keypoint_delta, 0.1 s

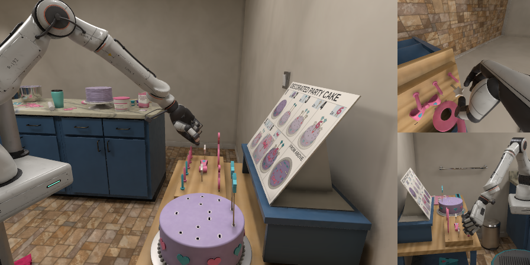R 11 334 970, 74 56 -38, 3 52 85, 20, tips 24 37 154, 24 96 157, 9 62 106, -14 57 94, -30 55 85. Camera 1306, 1 28 96, 100 -2 0

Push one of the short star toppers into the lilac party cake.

R505509502500500498500504506t500500501i500500500m500500499r500500499l500500499
